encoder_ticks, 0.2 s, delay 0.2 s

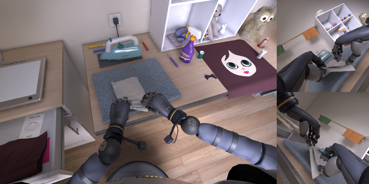R joints 8 49 -53 117 -60 -12 96, 435 -62 805, 50 49 -71, 51 49 70, 21, tips 15 29 125, 21 64 125, 4 64 125, -12 64 122, -27 64 110. L joints -13 16 -45 126 -54 -44 55, 416 21 830, 65 -15 -75, -73 15 -67, 0, tips 16 -44 122, 21 -58 126, 4 -57 124, -13 -52 121, -27 -53 109. Torso joints 661. Base. Head -4 55. Camera 122 -5 1362, 57 -4 -82, -7 -100 0
2136,2605,1443,3384,1366,1917,3143,21,15,29,125,21,64,125,4,64,125,-12,64,122,-27,64,110,1896,2235,1538,3477,1437,1552,2674,0,16,-44,122,21,-58,126,4,-57,124,-13,-52,121,-27,-53,109,661,0,0,2048,2003,2674

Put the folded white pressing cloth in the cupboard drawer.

1923,2453,1697,3377,1191,2095,3170,39,15,18,124,21,76,125,4,76,125,-13,76,122,-27,78,110,1903,2237,1537,3488,1452,1542,2660,0,18,-63,112,20,-42,119,4,-51,121,-13,-52,121,-27,-53,109,661,0,0,2048,2002,2674
